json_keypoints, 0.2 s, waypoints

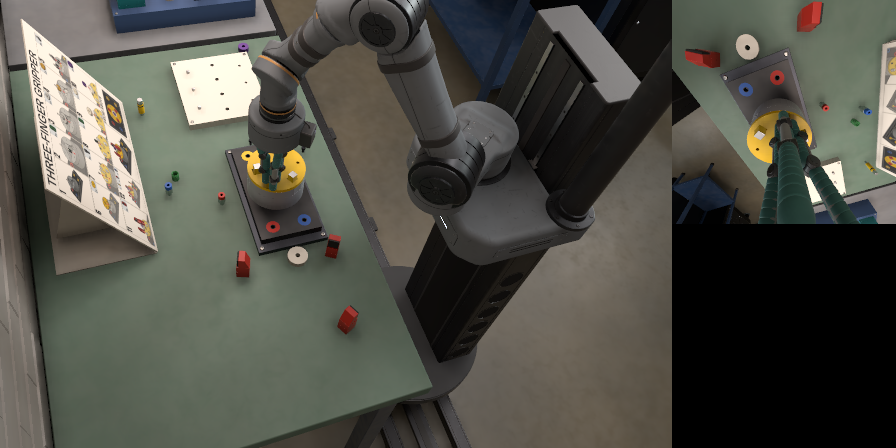R 413 -122 113, 0 0 -100, 92 39 0, 9. Base. Camera 679 626 1138, -28 -49 -82, -93 33 12
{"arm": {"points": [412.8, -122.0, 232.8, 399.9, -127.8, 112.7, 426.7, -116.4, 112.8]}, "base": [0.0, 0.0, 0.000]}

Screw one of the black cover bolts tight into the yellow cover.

{"arm": {"points": [412.8, -121.9, 232.8, 403.7, -124.9, 112.7, 422.9, -119.3, 112.8]}, "base": [0.0, 0.1, 0.000]}
